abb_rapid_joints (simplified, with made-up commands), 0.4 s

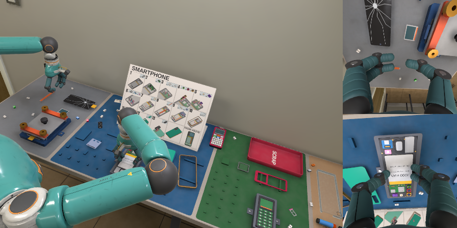R joints 121 62 -86 111 100 -80 -40, 474 -116 48, 0 2 -100, -40 92 2, 44, tips 0 -30 145, 12 31 146, -12 31 146. L joints 123 101 -92 103 105 -91 54, 461 421 108, -5 3 -100, -89 -45 3, 21, tips 0 20 129, 12 -18 130, -12 -18 130. Torso joints 377. Base. Camera 58 -652 881, 59 48 -65, 69 -72 9
T_ROB_R: MoveAbsJ [120.5,62.4,-86.3,110.7,100.0,-79.5,-39.9], v10, fine, tool0;
T_ROB_R: g_MoveTo 43.8;
T_ROB_R: Set_thumb [0.0,-30.0,145.1];
T_ROB_R: Set_index [11.5,31.0,146.4];
T_ROB_R: Set_middle [-11.5,31.0,146.4];
T_ROB_L: MoveAbsJ [122.8,100.8,-91.9,103.1,105.2,-90.7,54.2], v10, fine, tool0;
T_ROB_L: g_MoveTo 20.9;
T_ROB_L: Set_thumb [0.0,19.7,129.5];
T_ROB_L: Set_index [11.5,-18.5,130.5];
T_ROB_L: Set_middle [-11.5,-18.1,130.2];
Set_torso [376.6];
Set_base [0.0,0.0,0.0];

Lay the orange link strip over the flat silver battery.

T_ROB_R: g_MoveTo 56.1;
T_ROB_R: Set_thumb [0.0,-37.6,145.3];
T_ROB_R: Set_index [11.5,36.1,146.8];
T_ROB_R: Set_middle [-11.5,36.0,146.8];
T_ROB_L: g_MoveTo 21.2;
T_ROB_L: Set_thumb [0.0,20.4,129.4];
T_ROB_L: Set_index [11.5,-18.6,130.2];
T_ROB_L: Set_middle [-11.5,-18.2,130.1];
Set_base [0.1,-0.1,0.0];
